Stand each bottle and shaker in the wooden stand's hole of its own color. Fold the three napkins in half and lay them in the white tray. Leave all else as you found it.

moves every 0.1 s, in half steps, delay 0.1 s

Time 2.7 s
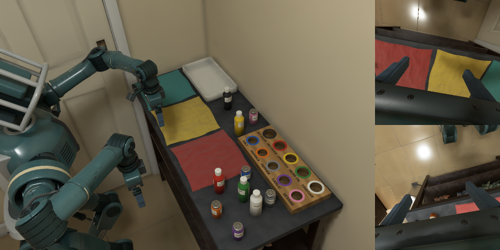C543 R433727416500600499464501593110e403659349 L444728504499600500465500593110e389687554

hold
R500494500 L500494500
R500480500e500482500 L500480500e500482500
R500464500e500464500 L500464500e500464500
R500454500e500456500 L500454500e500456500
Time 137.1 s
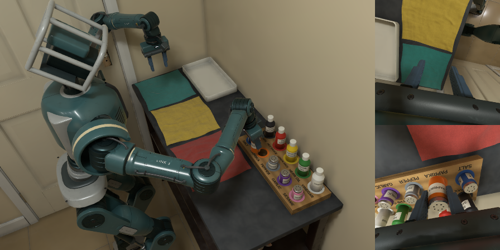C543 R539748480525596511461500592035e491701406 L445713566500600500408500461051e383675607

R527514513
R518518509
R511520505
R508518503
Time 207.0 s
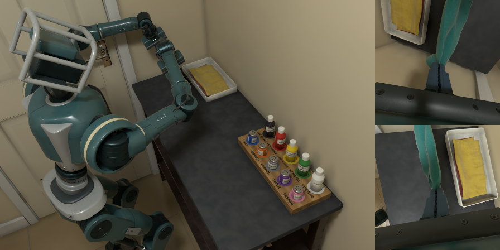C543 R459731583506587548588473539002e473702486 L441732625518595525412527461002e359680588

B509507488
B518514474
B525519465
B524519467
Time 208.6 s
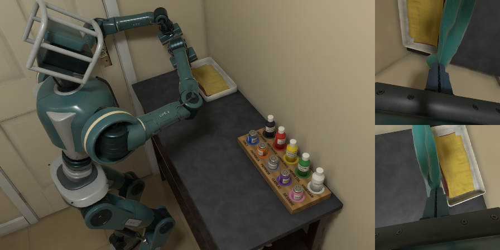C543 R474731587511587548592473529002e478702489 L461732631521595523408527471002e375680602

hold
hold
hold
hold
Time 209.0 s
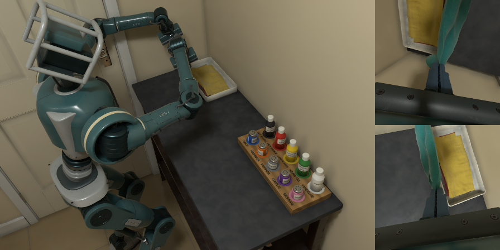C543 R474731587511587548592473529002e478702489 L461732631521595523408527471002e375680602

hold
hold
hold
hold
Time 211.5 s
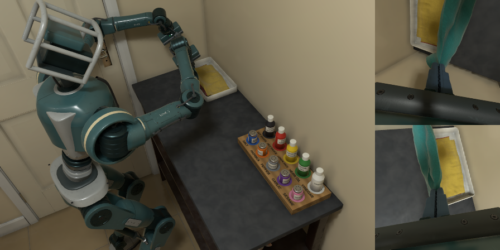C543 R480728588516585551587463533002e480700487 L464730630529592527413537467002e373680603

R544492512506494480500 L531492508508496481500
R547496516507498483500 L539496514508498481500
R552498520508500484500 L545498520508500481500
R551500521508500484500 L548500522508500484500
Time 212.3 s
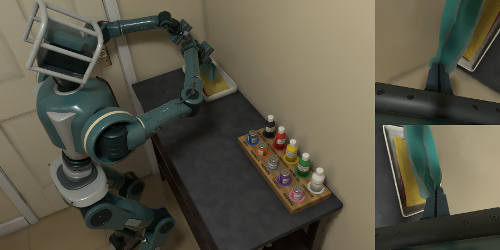C543 R501726595535573559572439532002e479698489 L481728637550579537427561469002e380684601

R535502516505500489500 L537502517505500489500
R532504514505500489500 L532504516505500489500
R530508513505500489500 L530506513505500489500
R525510509505500492500 L526508512504498491500
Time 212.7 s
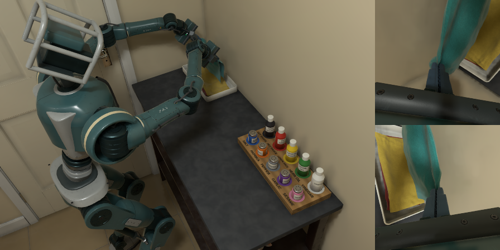C543 R509727599541567562567432529002e477698490 L490729640556573539433568471002e386686599

R521510509504500493500 L522510510503498492500
R519508508502500494500 L516508508504500493500
R514506507502500494500 L514506507503500495500
R511506505 L511506505502500497500
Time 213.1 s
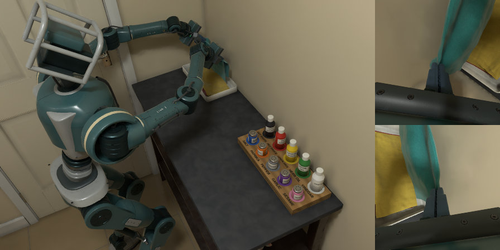C543 R514729601544563564563428528002e476699492 L495731643561568542437573473002e390689597

R508506503502500497500 L509506504502500497500
R504502501
hold
hold
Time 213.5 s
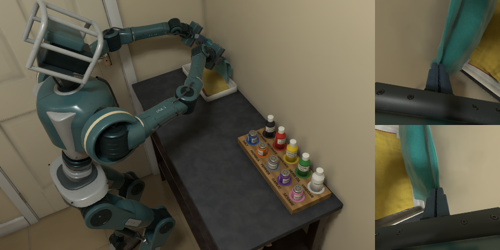C543 R515730602546561565561426527002e475699493 L497732643562566542439574474002e392690596

R500500500
hold
hold
hold
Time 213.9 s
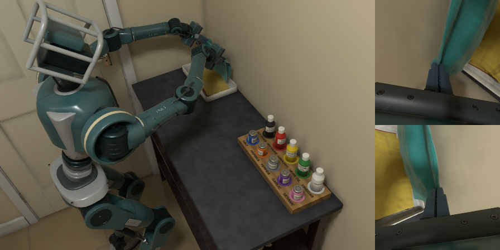C543 R516730602546561565561426527002e475699493 L497732643562566542439575474002e392690596

hold
hold
hold
hold
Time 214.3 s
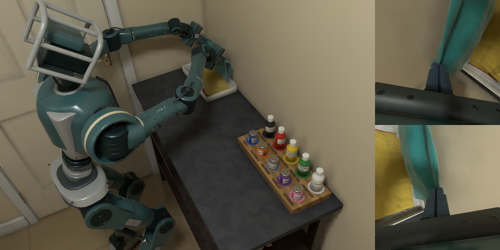C543 R516730602546561565561426527002e475699493 L497732643562566542439575474002e392690596

hold
R504506501 L504504501501500498500
R510512499501500496500 L510510499
R513516499 L513518499502500497500
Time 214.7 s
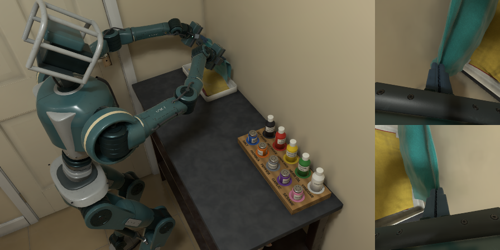C543 R516731602546561565561425527002e475699493 L497732643562566542439575474002e392690595

R514522497502502497500 L513522499502500494500
R507526497 L508526498
R504528498 L506528499
R501528496498500499500 L501530498
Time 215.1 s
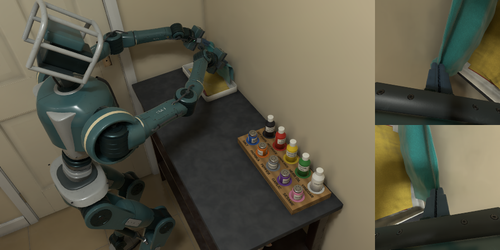C543 R518736601548559565559424525002e474702493 L500738643564564543441577474002e394693594

R495528497 L495530497499500502500
R489528495498502503500 L489528495497502505500
R484526492496502507500 L483526493496502507500
R481528490495500508500 L479528491495502508500
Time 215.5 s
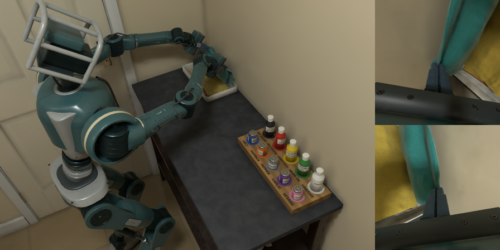C543 R517742600547561564561425526002e474705492 L498744642563566541439575474002e394696594

R478528490493500510500 L479528491495502508500
R478528490493502510500 L479528491495500508500
R477526492495502508500 L477528492495500511500
R478526490495502508500 L477526492495502511500
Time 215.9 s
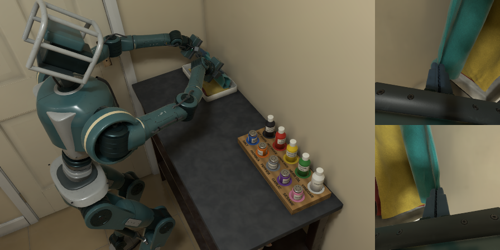C543 R513748599544566561566430529002e474707492 L494749640559571538435570471002e391697595

R476526489493502510500 L476524489493502510500
R476524489493502510500 L476524489493502507500
R476524489495502508500 L476526489495502508500
R476524489495502508500 L476524489495502508500
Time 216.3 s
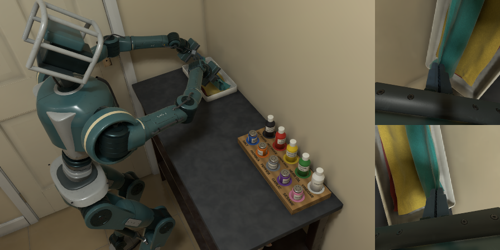C543 R507754596539572557571437531002e474709491 L488756638554577534429563469002e389698597

R474522488495502508500 L476522489495502508500
R476520489495502508500 L475520491495502508500
R478518490495500508500 L478518490495500508500
R479516491496500507500 L479518491496500507500
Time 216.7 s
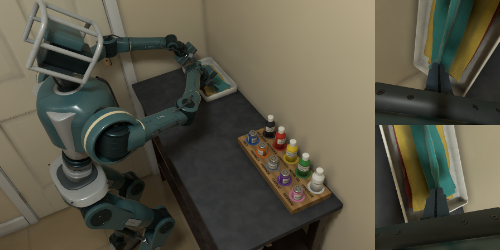C543 R501759594535577553576443532002e474711490 L483761635549582530425557468002e385699598

R479516491494502506500 L481516492497500505500
R481514492495502504500 L481514492495502504500
R486510493497500505500 L483512493497502505500
R487510494498500503500 L487510494497500505500
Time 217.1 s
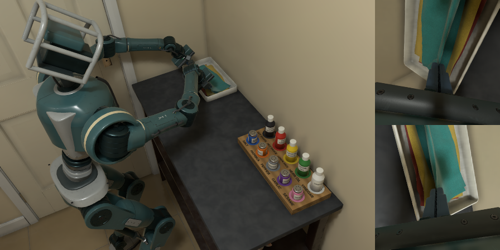C543 R497762592532580550578447534002e473712490 L478764634546584527422553466002e383700599

R489508495498500503500 L489508495497500505500
R491506496 L491506496
R493504496498502503500 L492506497499500502500
R495504497
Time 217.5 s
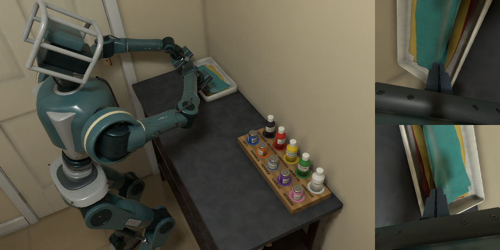C543 R495764591531582549579449534002e473713489 L476766633544586525421551466002e381700600

hold
R500500500
hold
R502498501500500500512 L500498500500500500512
R505498503 L506498502
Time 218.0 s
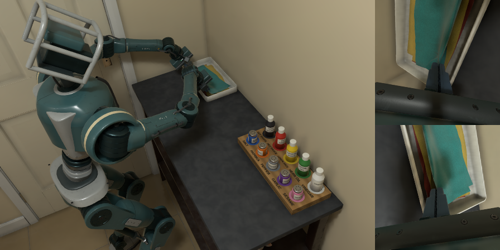C543 R494764591530582549580450534002e473714489 L476766632544586525421550465002e381700600

R509496504500500500516 L509496504500500500516
R508494503 L508494503499500502500
R503492499498500503503 L502492501498500503503
R497484498498498506500 L496484499498500506500
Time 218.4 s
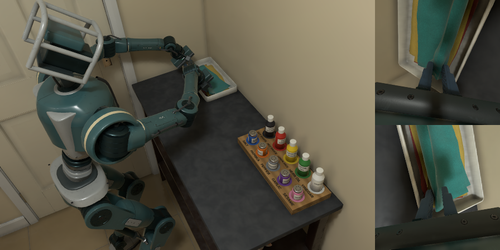C543 R496763591530582548580451534022e473713490 L477765633543587524420549465022e383700599

R493476496499498509504e506498494 L492476497499500509504
R490468493500498512500 L489466495500498512500
R484462492498498513506 L484460495498498513506
R482456491498500513500 L478458493497498515500
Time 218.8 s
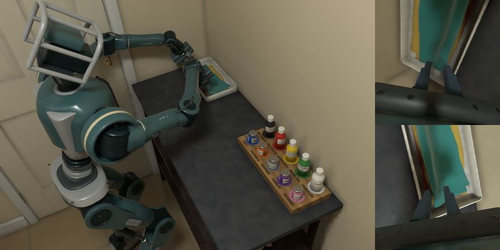C543 R494757590523585548583457536030e474712489 L475759632536590524417543464031e384696599

R479456491497500515506 L477456492497498515506
R478458490497498515500 L477458492498500513500
R478464490497498512504 L477466492497500512504
R482472491499500509500 L481474492498498511500
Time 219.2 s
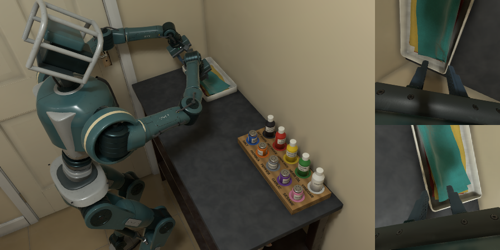C543 R489748588513588547587467538041e477708488 L470749631526594523413534463042e383690600

R487480494500500507500 L487480494500498507500
R495490497 L492490497
hold
hold
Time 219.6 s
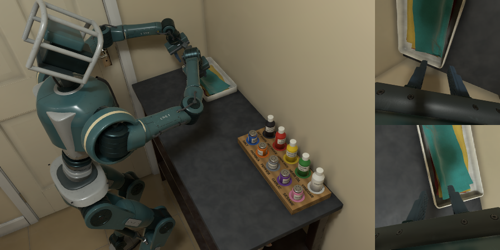C543 R487744586509588546588471538042e478707487 L467746630522595523412529462042e382688600

hold
R500494493502500501503 L499494494500500500503
R499488483501500503507 L498488489501500503507
R500480471 L495480482
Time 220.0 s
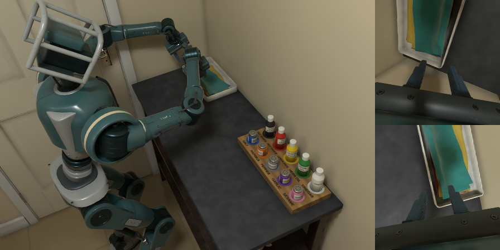C543 R487743585509588547588471538047e479707486 L467745629522595523412529462049e382687601

R498474463501498503507 L491476473499500504506
R495468453499498504500 L489468466499500504500e493476503
R494464443498500506507 L490464457499500504508e492472502
R497460436498500506500 L487462451498500506500
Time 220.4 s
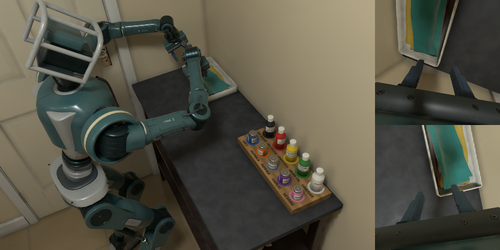C543 R486737576506588547588473538060e484707479 L465739623519595523411527462060e381684601

R496462430498500506506 L486464445498500506506
R496466430498500506500 L488466445499498504500
R495470435499500504505 L489470447499498504505
R495474442499500504500 L490474453499500504500
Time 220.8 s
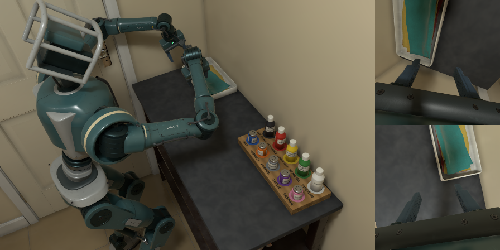C543 R485729561503589546589477538073e491707467 L463731611515596523411523461073e379679601

R496478447499498504503 L492480457499500504503
R497484453499498504500 L495484461498500503500
R499486458 L495486463498500503500
R498488467499500502500 L495488471
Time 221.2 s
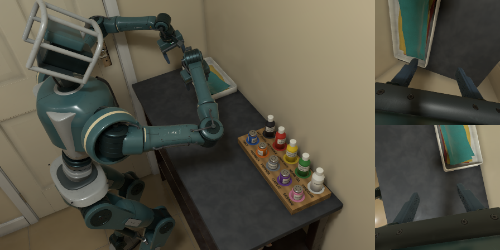C543 R484725550500589546590479539077e495707457 L461727602513597522410521461077e379676601

R498492475499500502503 L496492476501500503503
R499494480 L498494482
R500496486499500502500 L499496487
R500498493
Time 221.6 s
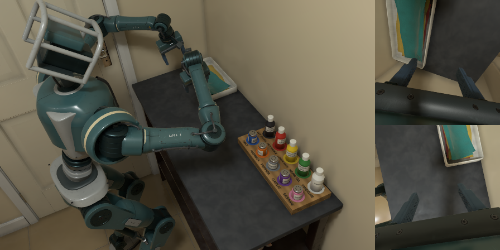C543 R484723544500589546590480539080e496706452 L460725597511597522410519461080e380674600

hold
hold
hold
hold
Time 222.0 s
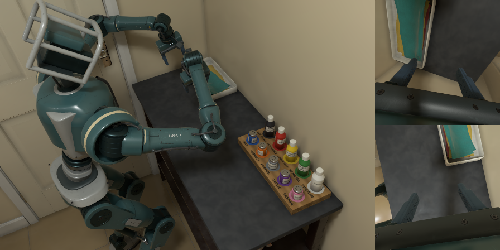C543 R484722543499589546590481539080e496706451 L460724596511597522410519461080e380674600

hold
R500500500
hold
hold
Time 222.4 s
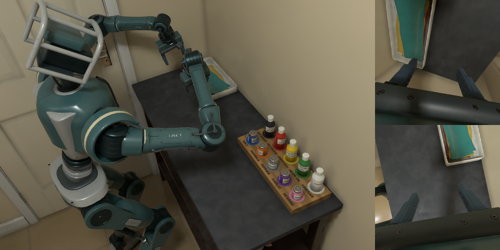C543 R484722543499589546590481539080e496706451 L460724596511597522410519461080e380674600

done
